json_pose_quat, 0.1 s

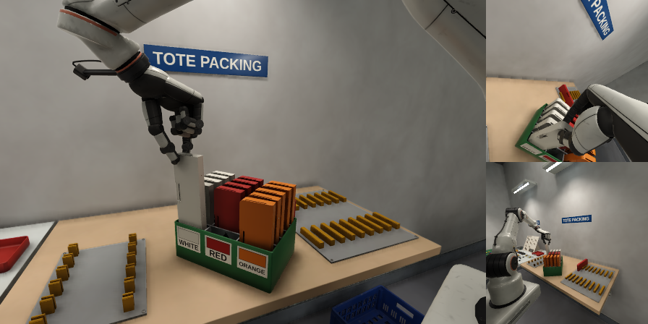R 667 156 273, -13 -13 -98, 32 -95 8, 4, tips 21 49 176, 23 85 177, 9 64 89, -14 61 80, -32 59 72. Base. Camera 146 399 395, 74 -63 -24, -64 -77 2
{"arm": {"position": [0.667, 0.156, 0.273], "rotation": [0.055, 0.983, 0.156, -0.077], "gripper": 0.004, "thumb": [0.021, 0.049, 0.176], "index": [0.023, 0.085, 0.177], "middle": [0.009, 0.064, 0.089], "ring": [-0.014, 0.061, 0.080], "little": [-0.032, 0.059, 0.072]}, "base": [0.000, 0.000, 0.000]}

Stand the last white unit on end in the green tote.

{"arm": {"position": [0.668, 0.156, 0.269], "gripper": 0.000, "thumb": [0.025, 0.073, 0.167], "index": [0.026, 0.061, 0.169], "ring": [-0.014, 0.060, 0.079], "little": [-0.030, 0.059, 0.073]}}
